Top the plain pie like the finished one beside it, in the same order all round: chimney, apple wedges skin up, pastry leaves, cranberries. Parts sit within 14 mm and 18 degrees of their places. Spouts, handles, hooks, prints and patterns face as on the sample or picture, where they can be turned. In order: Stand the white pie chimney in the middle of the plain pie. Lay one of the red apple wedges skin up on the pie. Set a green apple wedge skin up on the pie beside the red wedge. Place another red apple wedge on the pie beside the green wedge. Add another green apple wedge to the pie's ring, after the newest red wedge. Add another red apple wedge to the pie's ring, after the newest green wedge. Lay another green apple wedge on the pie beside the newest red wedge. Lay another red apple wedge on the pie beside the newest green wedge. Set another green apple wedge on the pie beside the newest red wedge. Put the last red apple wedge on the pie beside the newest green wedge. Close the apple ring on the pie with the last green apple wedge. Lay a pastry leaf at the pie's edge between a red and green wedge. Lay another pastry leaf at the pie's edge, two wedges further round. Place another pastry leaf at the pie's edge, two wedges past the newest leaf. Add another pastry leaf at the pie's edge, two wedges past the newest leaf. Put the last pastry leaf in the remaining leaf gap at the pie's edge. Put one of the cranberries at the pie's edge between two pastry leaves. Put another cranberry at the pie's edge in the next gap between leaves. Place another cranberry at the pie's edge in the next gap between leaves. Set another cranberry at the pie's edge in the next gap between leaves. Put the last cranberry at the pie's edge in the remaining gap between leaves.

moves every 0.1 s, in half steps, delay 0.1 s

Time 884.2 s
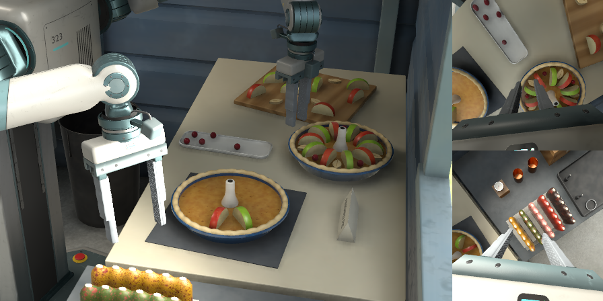C530 R467687503510599486418500442080e377635500 L547712651500600500566500575035e528632733

L552500631502478499500e473512597
L553500633500478500500e470510592
L553504633500480500500
L552508631500480500500
L551524627502482499500
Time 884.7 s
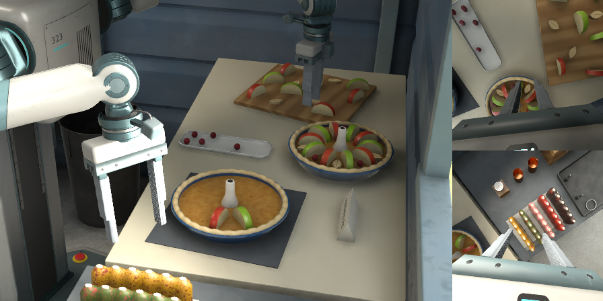C530 R467687503510599486418500442080e377635501 L558712679500600500552500585035e521634756

L547538620502484499500
L540548603502488499500
L533548586502490499500
L524542561
L515532540502494499500
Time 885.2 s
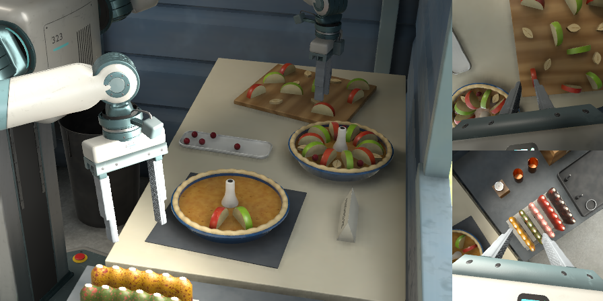C530 R467687503510599486418500442080e377635501 L568720704500600500543500590035e516641770

L507520522
L502508511500498500500
L499500503
hold
hold
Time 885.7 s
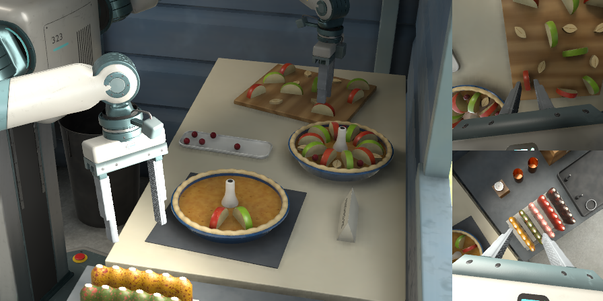C530 R467687503510599486418500442080e377635501 L571725709500600500540500592035e515644772

hold
Le503492493
L496498498
hold
hold
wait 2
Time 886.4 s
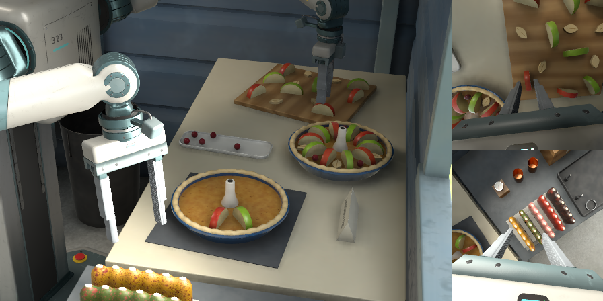C530 R467687503510599486418500442080e377635501 L570725708500600500540500591035e515643771

L502514499
L502530499
L501538497
L500532500
L498522501
L498512501
